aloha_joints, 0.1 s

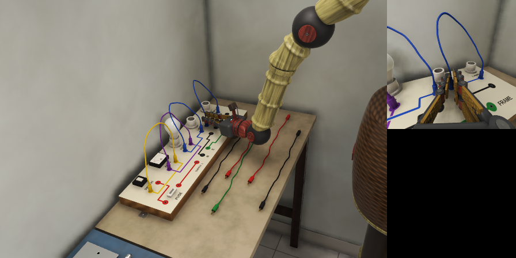R joints 3 47 79 38 -158 63 -6, 761 -126 73, 91 -37 -20, -38 -93 1, 9. Torso joints 396. Base. Camera 145 1004 878, 43 -71 -55, -88 -46 -9
[0.049, 0.819, 1.371, 0.668, -2.765, 1.106, -0.112, 0.07, 0.396, 0.000, 0.000, 0.000]

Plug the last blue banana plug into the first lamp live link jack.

[0.050, 0.812, 1.372, 0.674, -2.768, 1.094, -0.108, 0.15, 0.396, 0.000, 0.000, 0.000]
